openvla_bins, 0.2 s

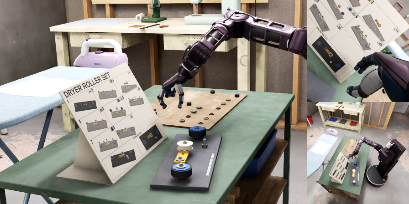R 64 11 1764, 5 96 27, -98 -1 21, 39, tips 12 13 105, 20 66 105, 5 65 105, -8 34 55, -18 33 50. Base. Camera 609, -5 -96 -27

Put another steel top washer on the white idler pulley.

127 117 163 128 128 128 125 128 128 128 128 128 128 128 128 128 128 128 128 128 128 128 128 128 128
